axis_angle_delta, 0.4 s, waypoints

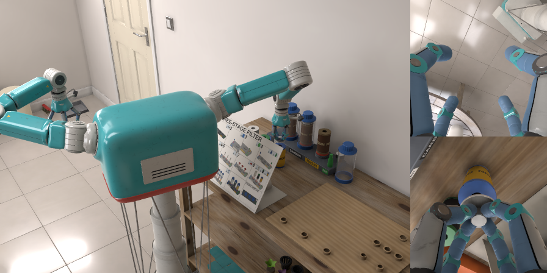R 133 -613 159, 1 0 -100, -19 98 0, 11, tips 0 -12 122, 13 0 122, 0 12 122, -12 0 122. L 354 295 347, 0 0 -100, -9 -100 0, 80, tips 0 46 123, 47 0 123, 0 -47 123, -46 0 123. Base. Camera -1408 338 1259, 80 -30 -52, -38 -92 -5

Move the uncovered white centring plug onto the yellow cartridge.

right position: 0.1 -0.1 -2.8; rotation: 0.05 0.15 -0.99 0.5; gripper: 0.0; thumb: 0.0 2.2 -1.6; index: -3.1 0.0 -2.5; middle: 0.0 -3.3 -2.7; ring: 3.2 0.0 -2.6
left position: 0.1 -0.1 0.0; rotation: 0.64 0.01 -0.77 0.7; thumb: 0.0 -0.1 0.0; index: 0.0 0.0 0.0; middle: 0.0 0.0 0.0; ring: 0.0 0.0 0.0
base: 0.0 0.0 0.0
